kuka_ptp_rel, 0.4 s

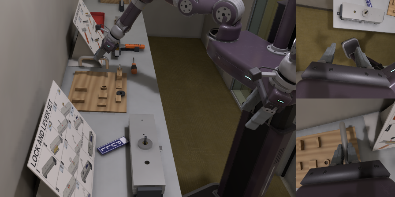R joints 61 93 -26 82 89 19 62, 412 -679 125, 52 -27 -81, -46 -89 1, 18. L joints 28 -18 49 106 31 44 98, 348 252 381, 22 -29 -93, -53 -84 14, 60. Torso joints 924. Base. Camera 969 685 879, -46 -69 -56, -86 50 8

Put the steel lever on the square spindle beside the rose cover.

R: PTP_REL {A1 0.00, A2 -1.80, A3 0.23, A4 1.26, A5 -0.92, A6 0.01, A7 0.97}
R: GRIP(0.0)
L: PTP_REL {A1 0.02, A2 0.00, A3 0.03, A4 0.01, A5 0.02, A6 -0.02, A7 -0.05}
